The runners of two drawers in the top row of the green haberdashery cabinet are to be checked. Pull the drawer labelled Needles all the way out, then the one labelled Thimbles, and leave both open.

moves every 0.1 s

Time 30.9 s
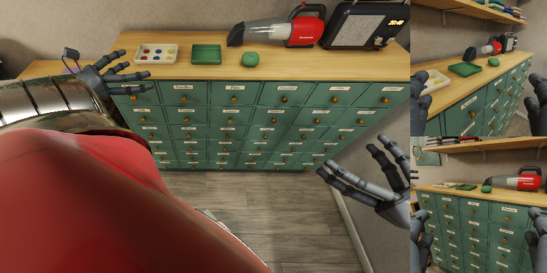C556 R579585296460507591592498540126t518426647i518574647m482574647r482426647e568622180 L449577361577507563564495423126t518574647i518426647m482426647r482574647e432622265

R500499500 L500499500
L500500500499500499500t500496500i500504500m500504500r500496500
L501503499498500498500t500493500i500508500m500508500r500492500
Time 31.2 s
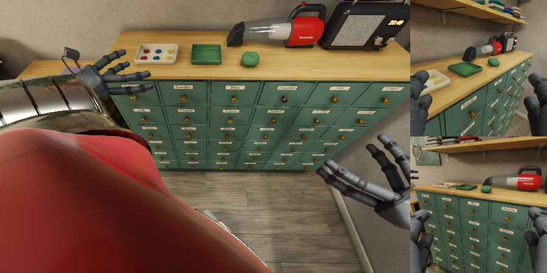C556 R579585296460507591592498540126t518426647i518574647m482574647r482426647e568622180 L449577361577507563564494423126t518573647i518427647m482427647r482573647e432622265

L504507499495500495500t500490500i500510500m500510500r500490500
L506512498492499493500t500490500i500510500m500510500r500490500
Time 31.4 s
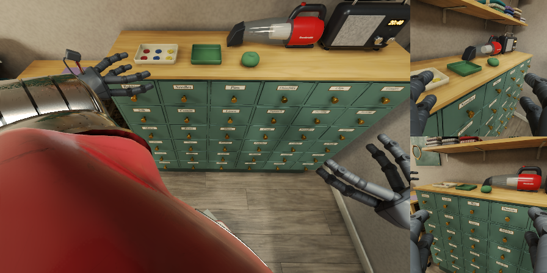C556 R579585296460507591592498540126t518426647i518574647m482574647r482426647e568622180 L450579361577507563564490423117t518567647i518434647m482434647r482566647e434622264

L508517499489499490500t500491500i500510500m500510500r500490500
L509520499488499488500t500493500i500511500m500511500r500489500
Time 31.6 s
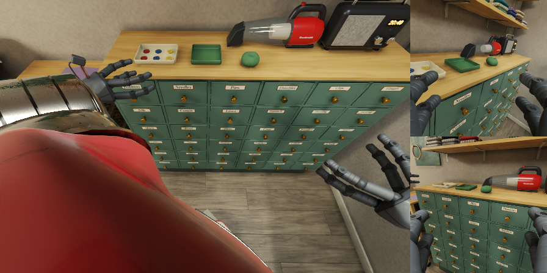C556 R579585296460507591592498540126t518426647i518574647m482574647r482426647e568622180 L451582360577506563563480425104t518560647i518440647m482440647r482560647e437622261

L510521500486499487500t500495500i500511500m500511500r500489500
L509521501486498487500t500495500i500511500m500511500r500489500
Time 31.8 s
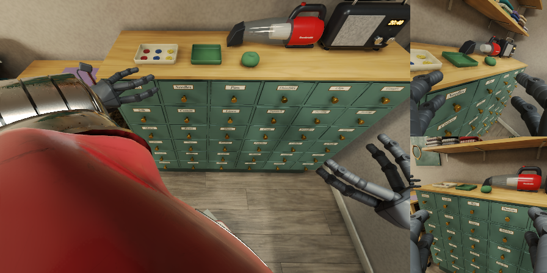C556 R579585296460507591592498540126t518426647i518574647m482574647r482426647e568622180 L454587360577505563561467428094t518556647i518447647m482447647r482553647e440623259

L509521502487498488500t500494500i500511500m500511500r500489500
L510522502486499487500t500493500i500511500m500511500r500489500
